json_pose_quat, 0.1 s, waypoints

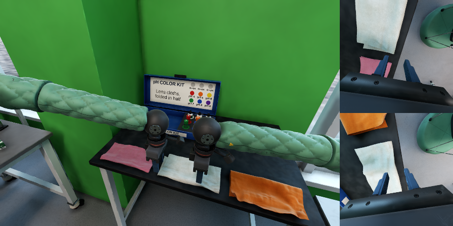R 567 -77 885, 3 0 -100, -97 22 -3, 42. L 602 87 887, 3 0 -100, -98 22 -3, 42. Base. Camera 153 7 1389, 86 7 -50, 8 -100 0
{"right": {"position": [0.567, -0.077, 0.885], "rotation": [0.012, -0.623, 0.782, -0.009], "gripper": 0.042}, "left": {"position": [0.602, 0.087, 0.887], "rotation": [0.014, -0.626, 0.780, -0.010], "gripper": 0.042}, "base": [0.000, 0.000, 0.000]}

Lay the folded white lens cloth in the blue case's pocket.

{"right": {"position": [0.569, -0.110, 0.870], "rotation": [0.018, -0.629, 0.777, -0.017]}, "left": {"position": [0.607, 0.051, 0.872], "rotation": [0.005, -0.617, 0.787, -0.004]}}
